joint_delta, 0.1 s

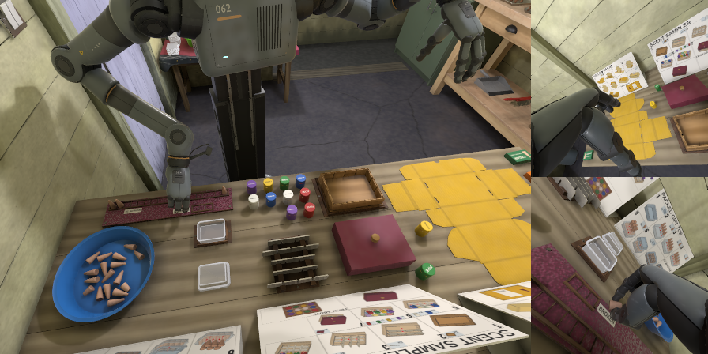R joints -31 63 -41 127 -32 -63 81, 300 -312 867, 1 -29 -96, 98 -17 6, 2, tips 16 33 124, 24 58 125, 6 44 71, -13 41 63. L joints -25 60 57 126 -107 92 -167, 371 420 1226, 1 0 -100, -98 -17 -1, 96, tips 17 13 122, 29 -106 123, 6 -107 125, -18 -107 121. Torso joints 788. Base. Camera 796 -207 1551, -59 21 -78, 35 94 -1

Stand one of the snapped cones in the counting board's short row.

R565396383419298377428498t501504499i499495499m500500499r500500500 B500500500
